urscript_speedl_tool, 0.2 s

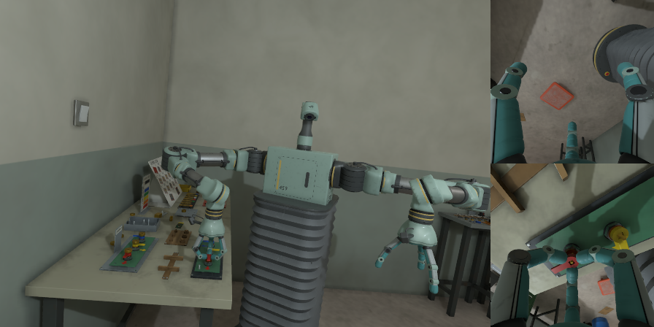R -78 449 919, 0 100 0, 83 0 55, 16, tips 0 -17 132, 14 7 132, -13 8 132. L 515 338 743, 0 100 0, -93 0 37, 142, tips 0 82 147, 71 -41 147, -71 -41 147. Base. Camera 488, 1 11 99, 99 -11 0

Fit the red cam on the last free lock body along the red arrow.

speedl(in_tool([-0.001, 0.002, 0.012, 0.00, 0.01, 0.04]), a=5) # right
rq_move(253) # right
set_thumb([0.000, 0.000, 0.000]) # right
set_index([0.000, 0.000, 0.000]) # right
set_middle([0.000, 0.000, 0.000]) # right
speedl(in_tool([0.000, 0.000, 0.000, 0.00, 0.00, 0.00]), a=5) # left
rq_move(0) # left
set_thumb([0.000, 0.000, 0.000]) # left
set_index([0.000, 0.000, 0.000]) # left
set_middle([0.000, 0.000, 0.000]) # left
set_base([0.000, 0.000, 0.00])
